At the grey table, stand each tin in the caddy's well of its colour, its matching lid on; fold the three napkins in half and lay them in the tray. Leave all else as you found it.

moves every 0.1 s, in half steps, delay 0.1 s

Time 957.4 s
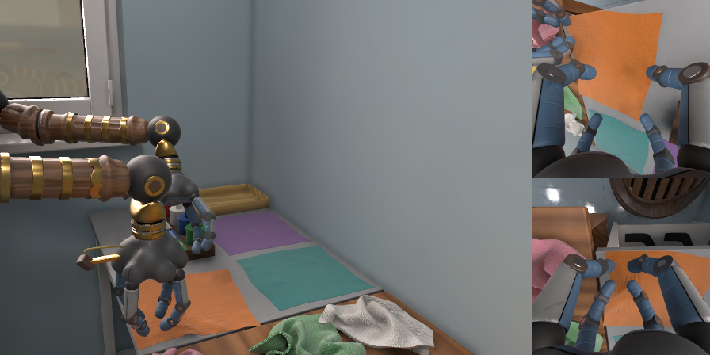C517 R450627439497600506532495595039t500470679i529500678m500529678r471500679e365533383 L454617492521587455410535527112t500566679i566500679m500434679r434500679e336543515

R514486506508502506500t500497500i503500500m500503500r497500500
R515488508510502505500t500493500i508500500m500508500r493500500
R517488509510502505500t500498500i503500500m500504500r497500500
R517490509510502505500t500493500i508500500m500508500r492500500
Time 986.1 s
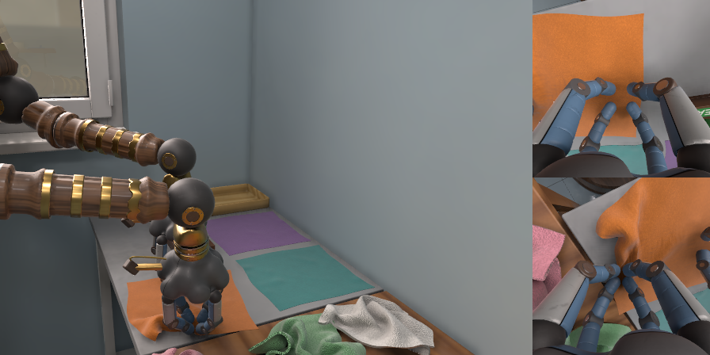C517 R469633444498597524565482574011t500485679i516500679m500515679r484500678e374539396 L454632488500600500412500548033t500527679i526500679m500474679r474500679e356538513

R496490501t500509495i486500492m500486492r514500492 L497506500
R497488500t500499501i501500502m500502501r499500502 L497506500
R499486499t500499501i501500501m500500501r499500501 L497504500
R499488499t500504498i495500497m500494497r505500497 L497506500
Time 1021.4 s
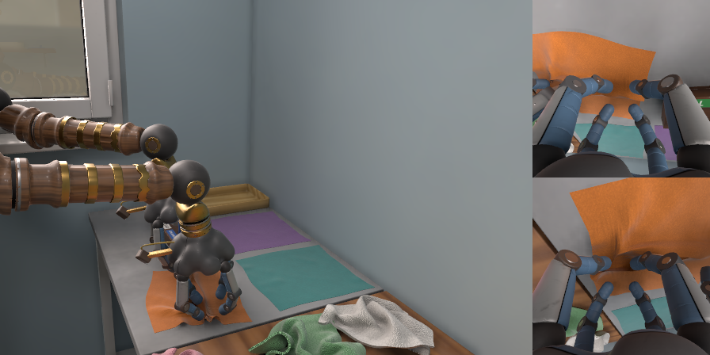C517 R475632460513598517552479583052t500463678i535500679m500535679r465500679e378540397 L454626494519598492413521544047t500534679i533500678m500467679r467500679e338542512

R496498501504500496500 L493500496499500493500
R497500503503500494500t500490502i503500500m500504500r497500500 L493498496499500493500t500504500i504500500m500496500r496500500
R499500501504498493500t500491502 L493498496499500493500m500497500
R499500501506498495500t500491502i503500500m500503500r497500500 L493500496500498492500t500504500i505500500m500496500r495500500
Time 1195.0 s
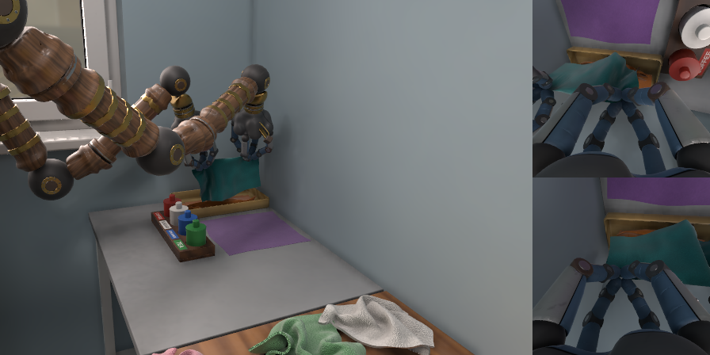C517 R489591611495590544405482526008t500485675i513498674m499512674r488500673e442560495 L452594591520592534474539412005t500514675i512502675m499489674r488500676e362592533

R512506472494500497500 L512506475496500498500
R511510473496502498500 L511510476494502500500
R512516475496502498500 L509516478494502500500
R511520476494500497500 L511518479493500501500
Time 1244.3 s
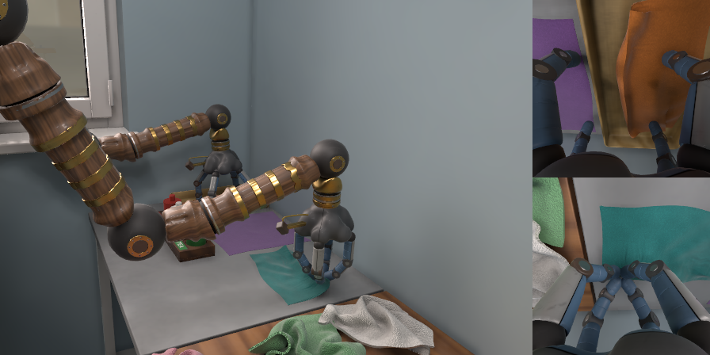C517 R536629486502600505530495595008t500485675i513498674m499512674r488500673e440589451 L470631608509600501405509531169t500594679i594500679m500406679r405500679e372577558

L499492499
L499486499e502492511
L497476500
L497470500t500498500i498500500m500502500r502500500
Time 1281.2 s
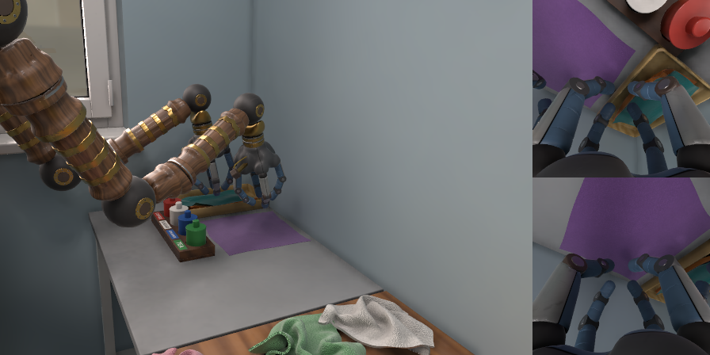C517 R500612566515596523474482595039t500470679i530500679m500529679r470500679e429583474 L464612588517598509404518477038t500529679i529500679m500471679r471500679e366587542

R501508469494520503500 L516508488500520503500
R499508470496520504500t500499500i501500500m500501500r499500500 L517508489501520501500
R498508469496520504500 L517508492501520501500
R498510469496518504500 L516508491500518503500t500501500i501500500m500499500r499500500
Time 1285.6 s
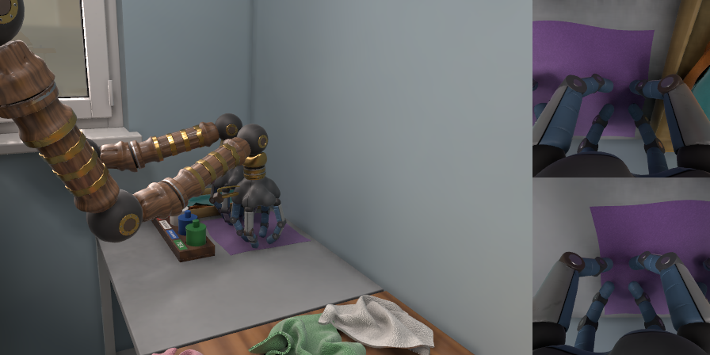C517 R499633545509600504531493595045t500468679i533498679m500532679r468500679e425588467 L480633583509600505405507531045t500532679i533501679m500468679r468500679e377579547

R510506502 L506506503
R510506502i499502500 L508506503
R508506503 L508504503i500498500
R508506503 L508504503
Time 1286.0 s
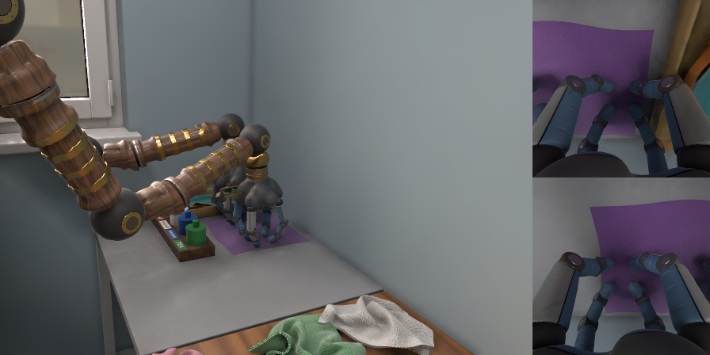C517 R500633546509600504531493595044t500468679i532499679m500532679r468500679e426587468 L482633584508600505405506531045t500533679i533500679m500468679r468500679e379578547

R510506505 L508506503
R508506503 L507506504
R508506503 L507506504t500499500i500501500
Rt500501501i500501501
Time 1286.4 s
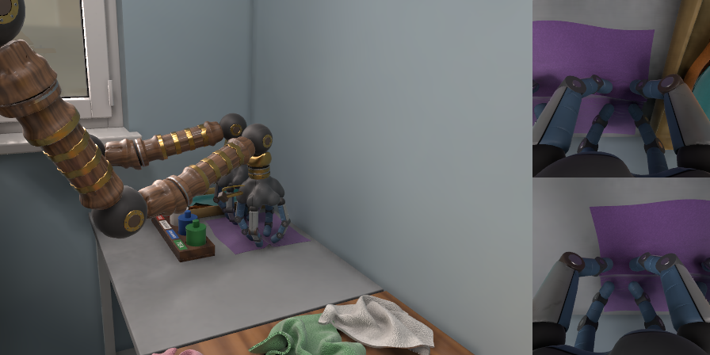C517 R502633547509600504531493595045t500468679i532500679m500532679r468500679e427586469 L483633585508600505405506531045t500533679i533499679m500468679r468500679e380577548

hold
hold
Li499500500
R504508499t500501500
R507508502 L504506502t500498500
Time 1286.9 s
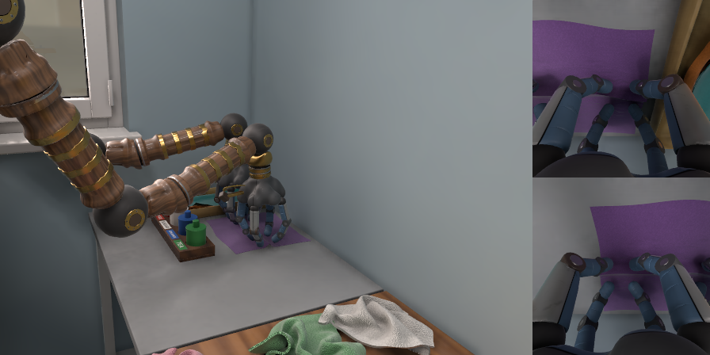C517 R502633547509600504531493595044t500468679i532500679m500532679r468500679e427586469 L483633585509600505405507531045t500533679i532500679m500468679r468500679e380577548

R511508503 L508506503
R511508503 L510504505
R511508503501500499500t500501499 L510506505
R510510502499500501500i500502499 L507506504497500503500
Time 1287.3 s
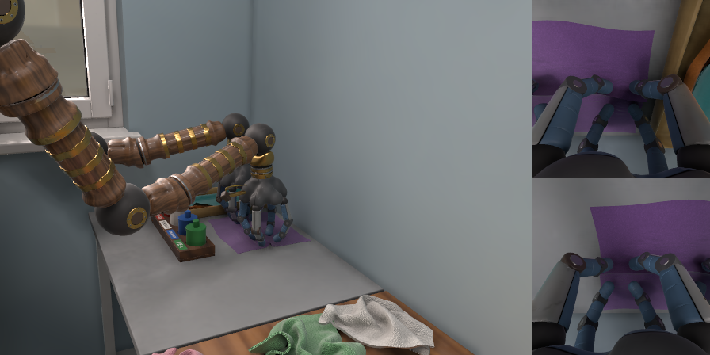C517 R504633548508600504531494595044t500468679i533499679m500532679r468500679e429585471 L485633586508600505405506531044t500532679i532500679m500468679r468500679e381576548

R506510500496500507500 L506506503496500507500
R506510500495500510500i499504500 L504508502494500508500
R504508499496500507500t500499500e511484520 L503506500494500508500i501500500
R503506500497500503500i498504500 L501506501t500500501
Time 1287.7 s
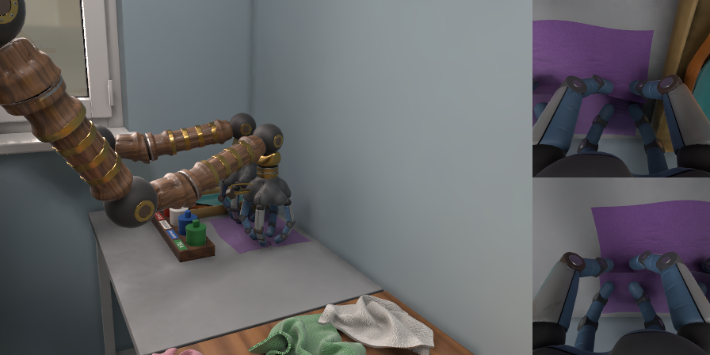C517 R504634548501600501531499595043t500469678i534498679m500532679r468500679e432582474 L486633586501600501405500531044t500532679i532500679m500468679r468500679e387570551

R501506499i497505500
hold
Ri497505500 L499506499
Rt500502500i499503500m500498500r501500500 Lt500498500i497500500m500502500r502500500
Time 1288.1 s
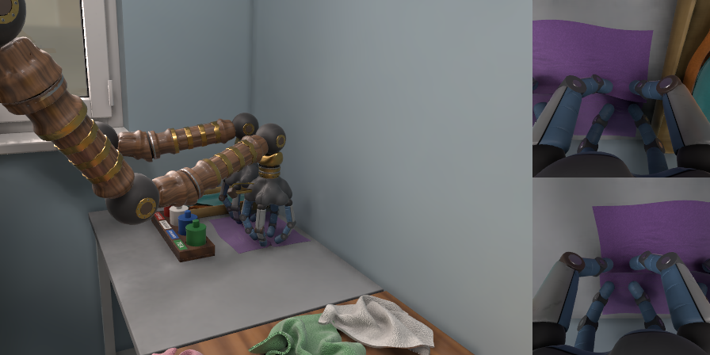C517 R504634548500600500530500595044t500468678i533499679m500532678r469500678e432581475 L486633586500600501405500531043t500531679i533500679m500468679r468500679e387570551

Rt500503499i495502498m500496498r504500498 Lt500496498i495500498m500505498r506500498
R500508497t500506497i489501496m500490496r510500496 L499506499t500492496i490500495m500511495r511500495
R499508496t500509496i484501494m500486494r514500494 L496506498t500488495i486500494m500515493r515500493
Lm500511495
R497502494 L497502497t500495498i494500498r506500498
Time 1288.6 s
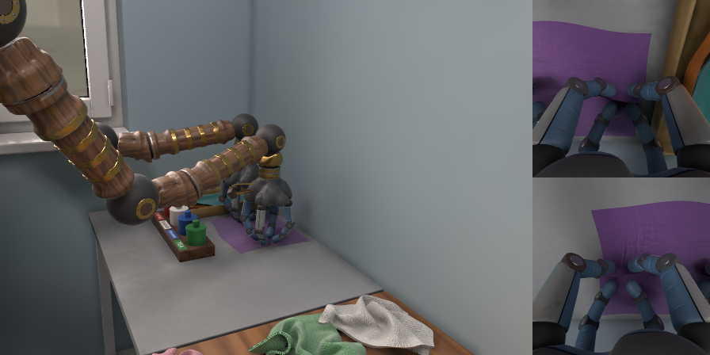C517 R504634548500600500531500595029t500474676i526499676m500523675r477500675e431582475 L485634586500600501405500531027t500525676i523500675m500478675r478500675e387570551

Rt500503499r503500499 Lt500497499i497500499m500503499r503500499
R496500498t500502500i498500500m500498500 L496498498t500498500m500502500
R496500498r502500500 Lr502500500
Rt500502500i498500500m500498500 L494500500t500499500i498500500m500502500r502500500
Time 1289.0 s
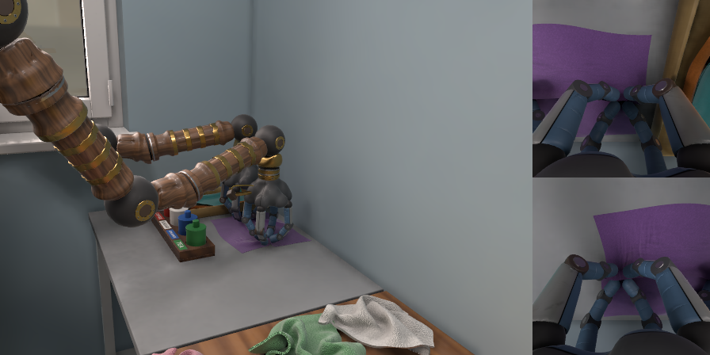C517 R504635547501600500531500595017t500479674i517500673m500516673r484500672e431582474 L485635586501600500405501531014t500518674i516500672m500484672r484500673e386571550

R497500497i498500499r502500500 Lt500498500r503500500
Rt500502500i498500499m500498500 L496500498i498500500m499502500
R496502498r502500500 L496500498t500498500i498500500m499502500r503501499
R494502497t500502500i498500500m500498500 L496500498t500498500i498500500m500503500
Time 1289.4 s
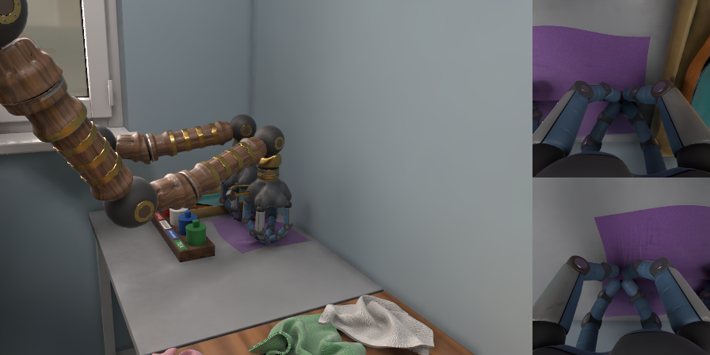C517 R504635547501600500531500595013t500481674i516500672m500514673r486500672e431583473 L484635586501600500405501531011t500516674i515500673m500486673r487500673e385572550

Rr502500500 L496500498i498500499m500503499r502500499
Rm500498499 Lt500498500i497500499m500503499r503500499
Rt500501500i497500499m500497499r502499499 Lm500503499
Lt500498499
Rt500502500 Li496499499m500504499r503500499
Rr502500500 Lt500498499
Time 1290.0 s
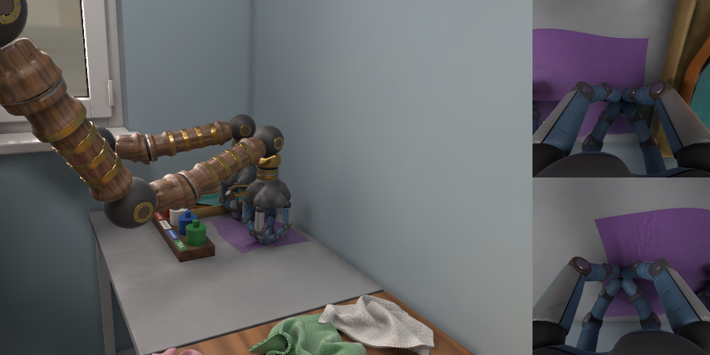C517 R504635547501600500531500595010t500484674i515500673m500513673r487501673e430583473 L484635586501600500405501531008t500515675i513501674m499488674r488499673e385572550

hold
Ri497500499m500497499r503500500 L497502500t500497499m501504498r504501499
Rt500502500i496500499r503499499
Rm500496498 Li496499498
Rt500503499r503499498
Ri495500498m500495498r504499498 Lt500496499m501505498
hold
Rt500503499 Lr504501498
L499502499t500496498i495499497r505501497
R497498500 L499498499m501506497
R497494500t500504499m501495497 L499494499
R499488499m501495497 L497488500
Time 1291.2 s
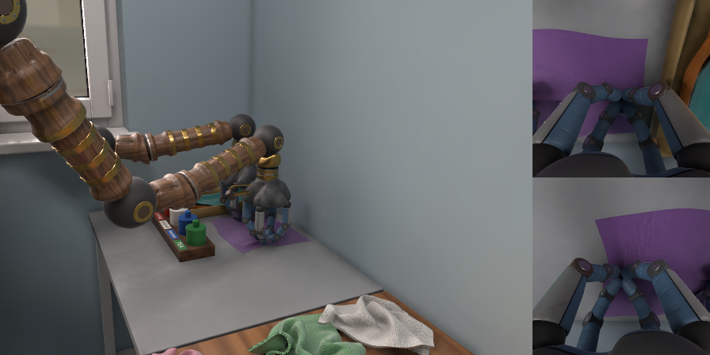C517 R503634547501600500531500595008t500484675i514499674m499513674r488500673e430583473 L484634586501600500405501531007t500514676i514501674m499488674r488499674e385572550

R497482497i495501497m501495497r504500498 L496482498
R499478499t500504498m501494497r505500498 L497478497
R499478499 L499478499
R499486499 L500486500
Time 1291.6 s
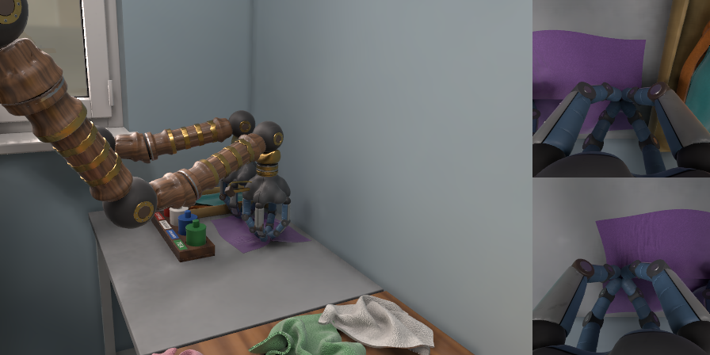C517 R503631547501600500531499595008t500485676i513499674m499512674r489501674e431583474 L484630586501600500405501531007t500514676i514501674m499488674r488499674e385572550

Ri494501497 L497494500
hold
hold
hold
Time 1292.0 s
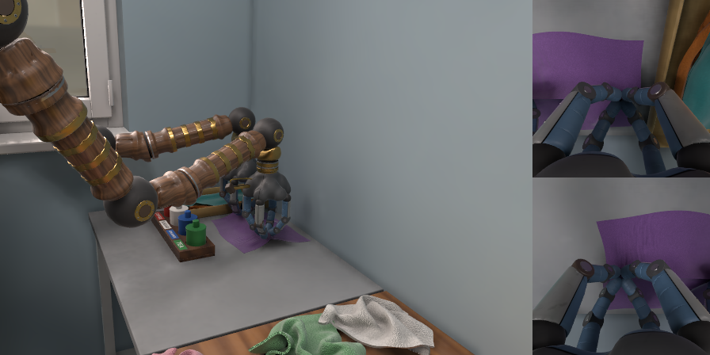C517 R503630547501600500531500595008t500485676i513499674m499512674r489501674e431583474 L484629586501600500405501531007t500514676i514501674m499488674r488499674e385572550

R497486497501502499500 L499490499500502497500
R496474498504502496500 L497478497502504496500
R494462497506500492500 L492464497502500493500
R494456497506498492500 L490454495502496490500
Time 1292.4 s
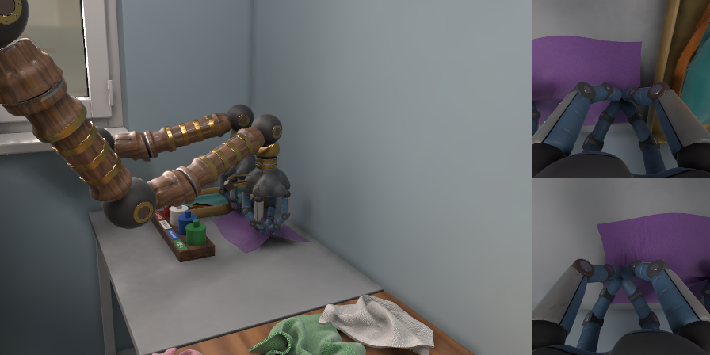C517 R503625547504600503531496595008t500485676i513499674m499512674r489501674e429584473 L483625586504600501405504532007t500514676i514501674m499488674r488499674e383573550

R494452497506496492500 L489450494502496490500
R497452497507494490500 L489452494502494490500
R499456499505492490500 L487458495500492492500
R497458500505490490500 L487460495500492492500
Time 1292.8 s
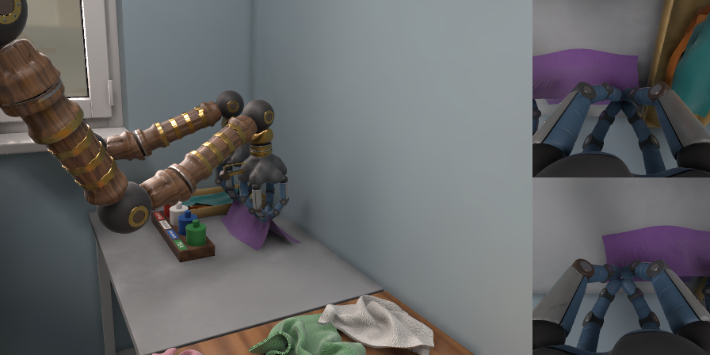C517 R503614546511599508526489596008t500485676i513499674m499512674r489501674e428585471 L481614585512599503404511527007t500514676i514501674m499488674r488499674e379577549

R499460501505488490500 L485462492500490492500
R500464503505488490500 L483462494499486490500
R503464506505486490500 L483464494499484490500
R504466507503484492500 L482468492499484490500
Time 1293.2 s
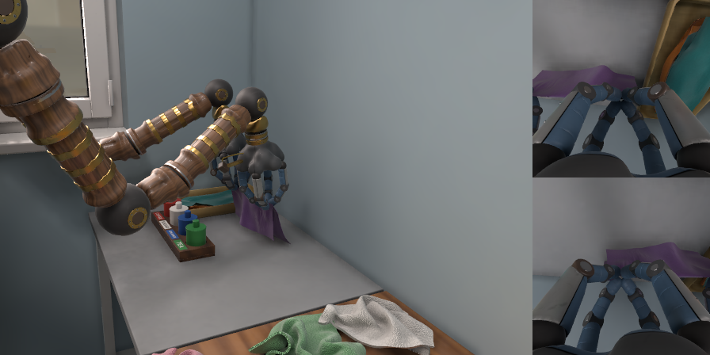C517 R503606548518597513516484597008t500485676i513499674m499512674r489501674e428586470 L478606584520598504403519518007t500514676i514501674m499488674r488499674e375580547

R505468509504482493500 L482468492497484491500
R505472509504482493500 L482472492499482493500
R505476511503482492500 L483476494499482493500
R504478513503482492500 L485478492499482493500
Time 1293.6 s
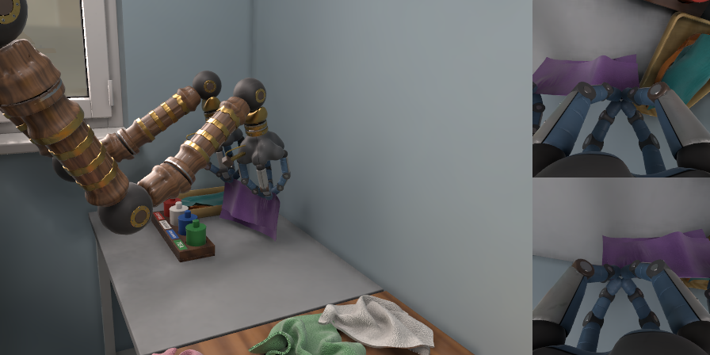C517 R505601550521596518503481598008t500485676i513499674m499512674r489501674e429585470 L475601582525597506403525506007t500514676i514501674m499488674r488499674e373583545

R502482511504482493500 L483482494497482494500
R502484511503482494500 L483486494497484494500
R502488511502484496500 L485488495497484494500
R501488516502484496500 L485490495499482496500
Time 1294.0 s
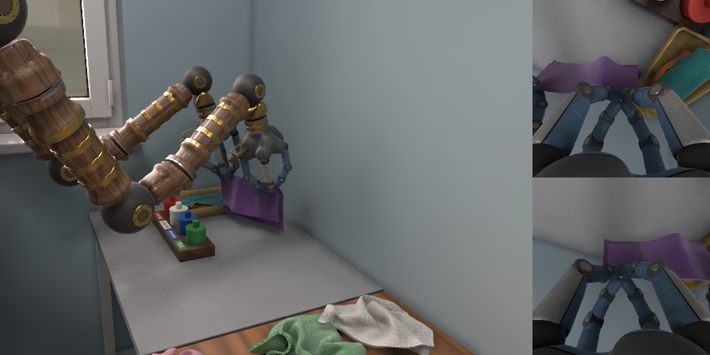C517 R506597553523595523487479597008t500485676i513499674m499512674r489501674e430584471 L472597581530595508405530491007t500514676i514501674m499488674r488499674e369586542

R499488517503482494500 L485490495497482497500
R501488518503482494500 L483488497497484494500
R499490520502482496500 L483490497497484494500
R498490521502482496500 L483490497499482496500
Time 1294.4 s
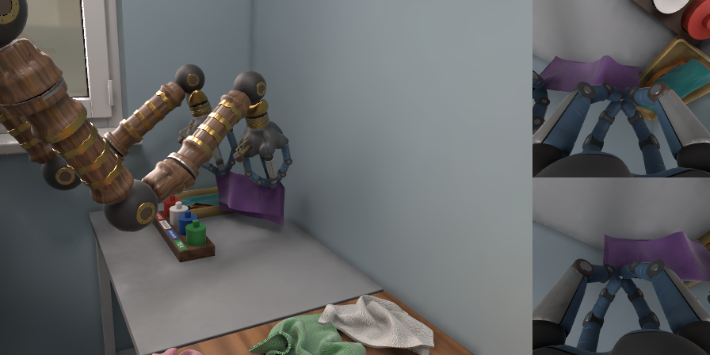C517 R506594558522593528473479594008t500485676i513499674m499512674r489501674e432583472 L468595581532594510408534478007t500514676i514501674m500488674r488499674e367588540

R499492523503482497500 L484490498499482496500
R498492524503482497500 L484492498499482496500
R496490525503482494500 L484492498499482496500
R496490525503482494500e502492514 L484492498499482496500
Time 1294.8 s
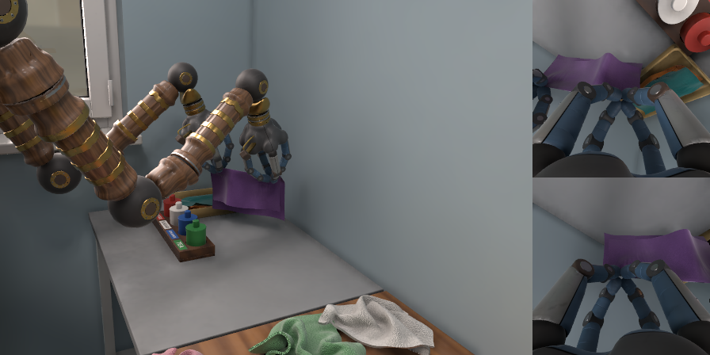C517 R506593563521593532461478589008t500485676i513499674m499512674r489501674e433582473 L466593581533593514413536466006t500514676i513502674m499488674r488499674e365589538

R495492524502482496500 L483494499500482494500
R494494525502482496500 L484494501500482494500
R495494527502482496500 L486494500499482496500
R495494527503482497500 L487496498499482496500
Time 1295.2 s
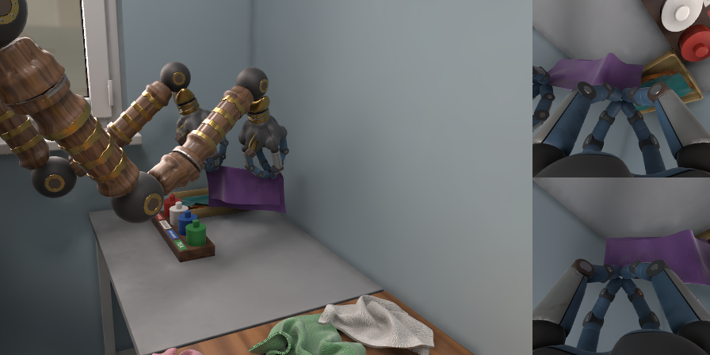C517 R505592571519592536446479582008t500485676i513499674m499512674r489501674e434580476 L462592581535592518421539452006t500514676i513502674m499488674r488499674e362591535

R494494525503484497500 L487496498500482497500
R494496525503482497500 L487496498500482497500
R494496525502482496500 L489496500500482497500
R492498524502482496500 L490498501499482499500
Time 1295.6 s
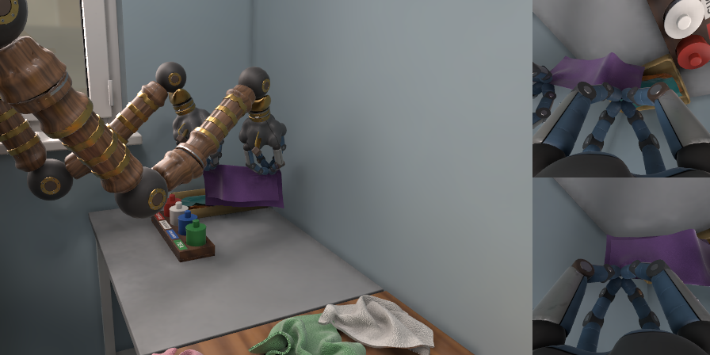C517 R504591577516591539435480573008t500485676i513499674m499512674r489501674e436578478 L460591581535591523430541442006t500514676i513502674m499488674r488499674e361592533

R492496527503480497500 L490498501499480499500
R491496528503480497500 L489498500500480497500
R491498528503480497500 L490496498500480497500
R491496528503480497500 L492496500500480497500
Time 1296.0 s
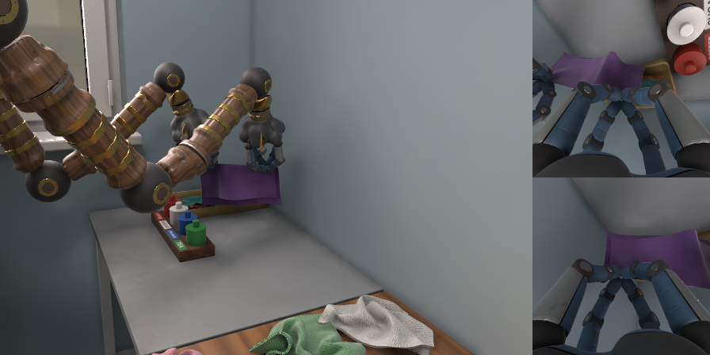C517 R502591583511590542424480562008t500485676i513499674m499512674r489501674e438576480 L458591582532591527441542431006t500514676i513502674m499488674r488499674e360593532

R489496529503480497500 L493496501500480497500
R488498531503480497500 L493498501499480499500
R488498531501480499500 L491498503499480499500
R489496532501482499500 L491498503500482497500
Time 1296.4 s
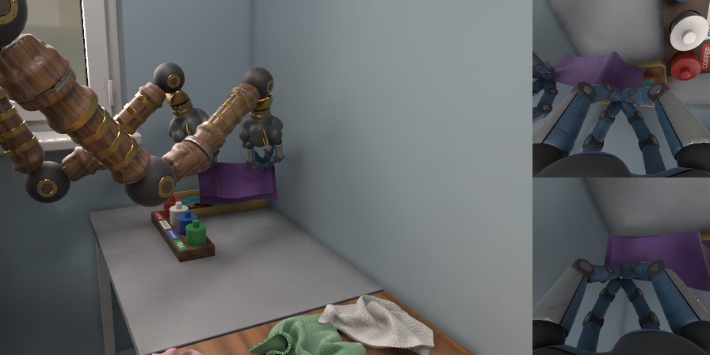C517 R499591591506589545415481549008t500485676i513499674m499512674r489501674e440573483 L456591583529590531453542422006t500514676i513502674m499488674r488499674e360593531

R486496532503482497500 L491498503500482497500
R483496532503482497500 L493498504499484499500
R483496535501484499500 L493496507499484499500
R483498532501488499500 L493498507499486499500
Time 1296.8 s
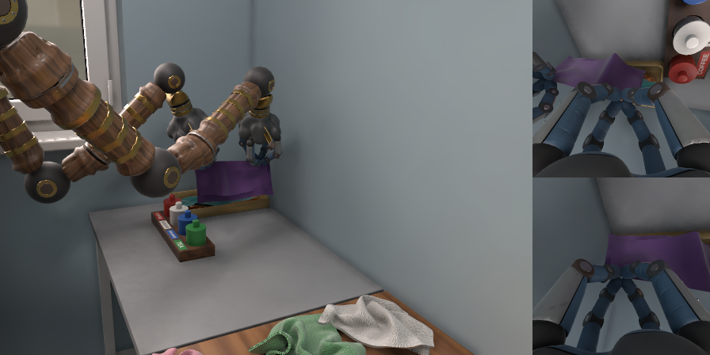C517 R497590598501589546409482538008t500485676i513499674m499512674r489501674e441570485 L455591584527590534463542417006t500514676i513502674m499488674r488499674e361593530

R488498519501492499500 L494498503500492500500
hold
L499498499
hold
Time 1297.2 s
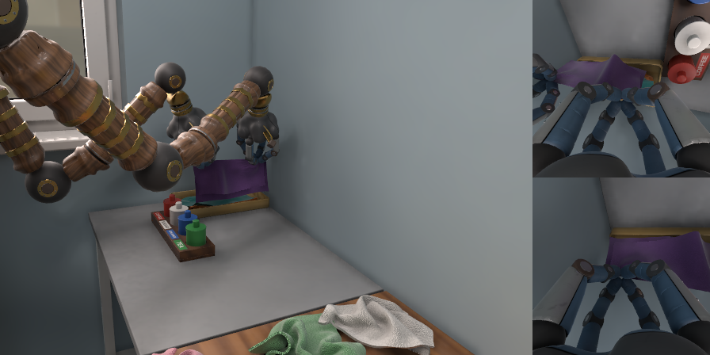C517 R495590602500589546407482533008t500485676i513499674m499512674r489501674e442567488 L454591585525590535467542415006t500514676i513502674m499488674r488499674e361593530

hold
hold
R490500515500496500500 L494500505500496500500
R483504532500492500500 L490504515497492500500
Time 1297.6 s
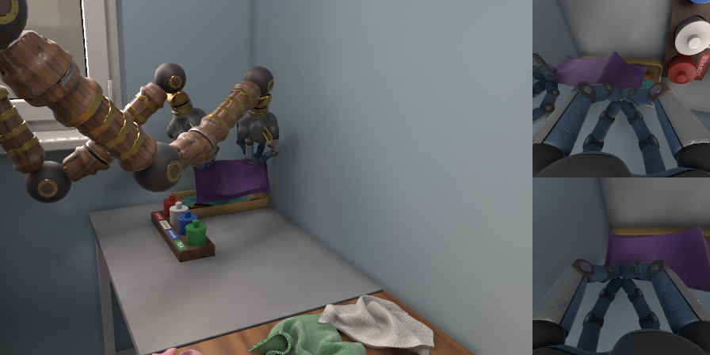C517 R494591603499589546407482532008t500485676i513499674m499512674r489501674e442567488 L454591586525590535468542415006t500514676i513502674m499488674r488499674e361593531

R479510539500490500500 L485510522496490501500
R479512536500492500500 L485514525497492503500i494498498
R484512526500494500500 L488512519497494503500
R490506518 L493508513499496501500t500496498
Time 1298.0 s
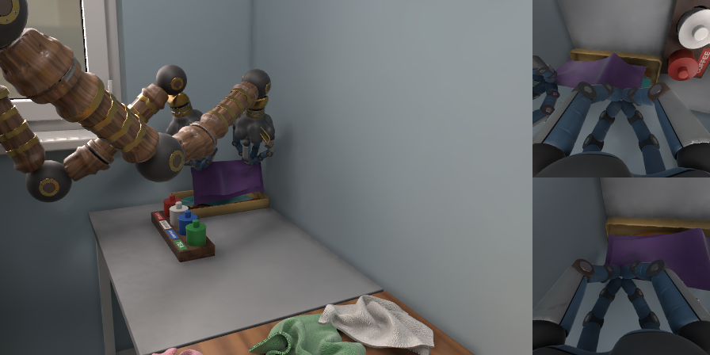C517 R490594611496589546405482527008t500485676i513499674m499512674r489501674e442563492 L451594591521591534473539412006t500514676i513502674m499488674r488499674e361592532

L496502504r506501497
R497498500
hold
L499498499
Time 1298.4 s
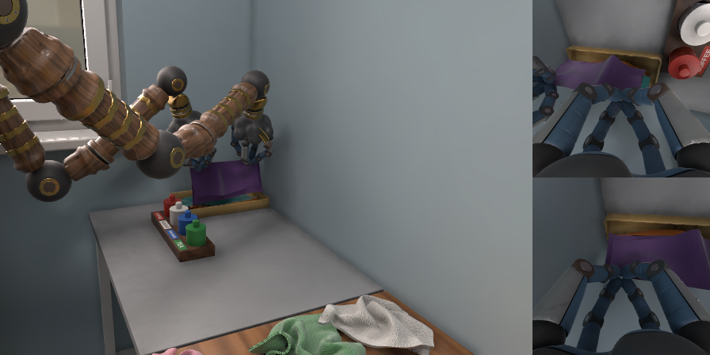C517 R489594612496589546405482526008t500485676i513499674m499512674r489501674e442562493 L450594592521592534474539412006t500514676i512502674m499488674r489499674e361592532

hold
hold
hold
hold
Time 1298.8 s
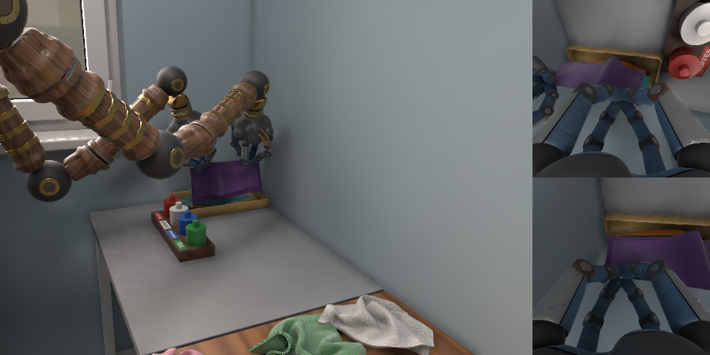C517 R489594612496589546405482526008t500485676i513499674m499512674r489501674e442562493 L450594592521592534474539412006t500514676i512502674m499488674r489499674e361592532

hold
hold
hold
hold
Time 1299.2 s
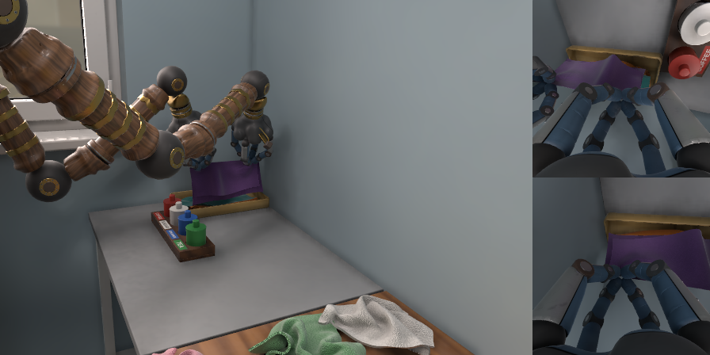C517 R489594612496589546405482526008t500485676i513499674m499512674r489501674e442562493 L450594592521592534474539412006t500514676i512502674m499488674r489499674e361592532

hold
hold
R499502496 L499500496499500501500
R499506493 L499502493
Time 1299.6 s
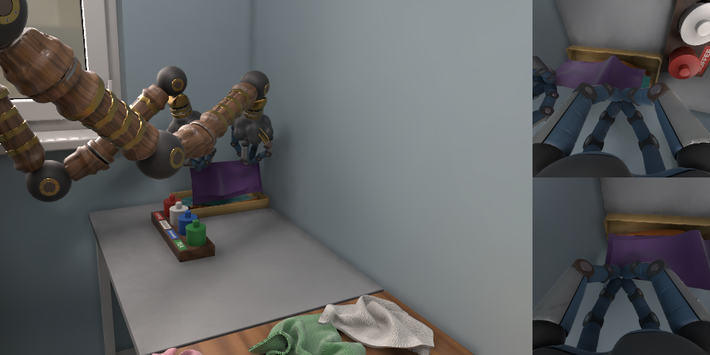C517 R489595612496589546405482526008t500485676i513499674m499512674r489501674e442562493 L450595592520592534473538412006t500514676i512502674m499488674r489499674e361592532

R497510491 L499504490499500501500
R497512491 L499506487497500500500
R496514493 L500508489497500500500
R496514493497500500500 L497508491496500501500
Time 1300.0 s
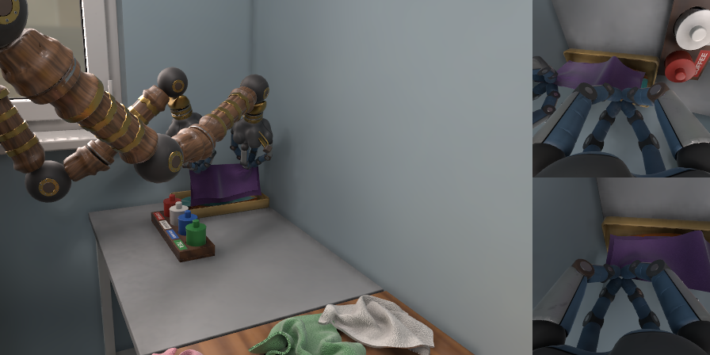C517 R489598611496589546405482526008t500485676i513499674m499512674r489501674e441564492 L450596590520593532473537411006t500514676i512502674m499488674r489499674e360593531

R497516494 L497508494
R497516497e496498504 L499510496497500503500
R497514497e496498504 L499510496
R497514497499500501500e500496503 L497508497497500503500
